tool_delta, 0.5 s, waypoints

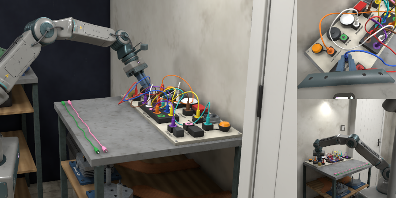R 7 548 1930, 53 81 -25, -42 -1 -91, 10. Base. Camera 606, 1 29 96, 100 -2 0

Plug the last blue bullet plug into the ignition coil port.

R487501516500499500490 B500500500
